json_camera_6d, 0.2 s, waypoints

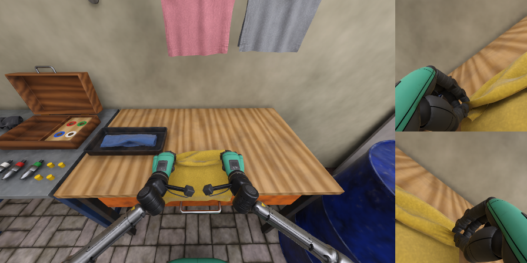R 116 133 582, 0 24 97, -1 -97 24, 0, tips 17 50 120, 23 59 126, 4 56 124, -12 53 122, -28 55 109. L -108 134 574, 1 25 97, 0 97 -25, 0, tips 17 -47 121, 22 -59 126, 5 -55 124, -12 -52 122, -27 -54 109. Base. Head 0 34. Camera 1311, 0 -75 -66
{"right": {"position": [0.116, 0.133, 0.582], "rotation": [-1.000, 0.009, -0.003, -0.010, -0.970, 0.241], "gripper": 0.000, "thumb": [0.017, 0.050, 0.120], "index": [0.023, 0.059, 0.126], "middle": [0.004, 0.056, 0.124], "ring": [-0.012, 0.053, 0.122], "little": [-0.028, 0.055, 0.109]}, "left": {"position": [-0.108, 0.134, 0.574], "rotation": [1.000, 0.000, -0.013, -0.003, 0.969, -0.246], "gripper": 0.000, "thumb": [0.017, -0.047, 0.121], "index": [0.022, -0.059, 0.126], "middle": [0.005, -0.055, 0.124], "ring": [-0.012, -0.052, 0.122], "little": [-0.027, -0.054, 0.109]}, "base": [0.000, 0.000, 0.000], "head": [-0.001, 0.601]}

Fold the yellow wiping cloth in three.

{"right": {"position": [0.116, 0.135, 0.580], "rotation": [-1.000, 0.009, -0.002, -0.010, -0.970, 0.241], "gripper": 0.000, "thumb": [0.019, 0.070, 0.109], "index": [0.020, 0.040, 0.117], "middle": [0.005, 0.050, 0.121], "ring": [-0.012, 0.053, 0.122], "little": [-0.028, 0.055, 0.109]}, "left": {"position": [-0.108, 0.141, 0.567], "rotation": [1.000, 0.000, -0.013, -0.003, 0.969, -0.247], "gripper": 0.000, "thumb": [0.019, -0.068, 0.109], "index": [0.020, -0.039, 0.117], "middle": [0.005, -0.050, 0.121], "ring": [-0.012, -0.053, 0.122], "little": [-0.027, -0.054, 0.109]}, "base": [0.000, 0.000, 0.000], "head": [-0.001, 0.601]}
